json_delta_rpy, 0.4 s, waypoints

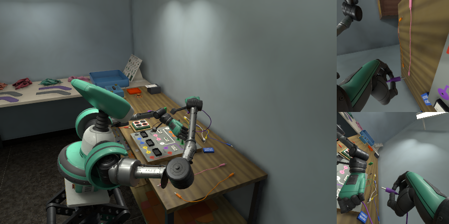R 575 -18 1136, 42 36 -83, 19 86 47, 0, tips 18 35 106, 18 56 108, 6 45 62, -10 44 55, -22 42 50. L 580 22 951, 80 -21 -56, 26 97 0, 0, tips 16 -35 106, 19 -55 107, 7 -45 63, -10 -42 56, -22 -42 51. Base. Camera -35 -1048 1667, 38 83 -41, 91 -41 0

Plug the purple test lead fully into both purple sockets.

{"right": {"position": {"x": -16.3, "y": 23.8, "z": -48.0}, "rotation": {"roll": -13.9, "pitch": -9.7, "yaw": 7.5}, "thumb": {"thumb_x": 1.0, "thumb_y": 7.3, "thumb_z": -4.1}, "index": {"index_x": 1.0, "index_y": -7.1, "index_z": -4.1}, "middle": {"middle_x": 0.0, "middle_y": -0.7, "middle_z": 0.4}, "ring": {"ring_x": -0.1, "ring_y": 0.2, "ring_z": -0.4}, "little": {"little_x": 0.8, "little_y": -0.8, "little_z": 0.7}}, "left": {"position": {"x": -35.7, "y": 57.1, "z": -23.9}, "rotation": {"roll": 0.9, "pitch": 3.8, "yaw": -5.8}, "thumb": {"thumb_x": 3.4, "thumb_y": -18.1, "thumb_z": -10.3}, "index": {"index_x": 2.9, "index_y": 16.3, "index_z": -10.3}, "middle": {"middle_x": 0.0, "middle_y": 0.0, "middle_z": -0.1}, "ring": {"ring_x": -0.1, "ring_y": -0.2, "ring_z": -0.2}, "little": {"little_x": 0.5, "little_y": 0.4, "little_z": 0.6}}}
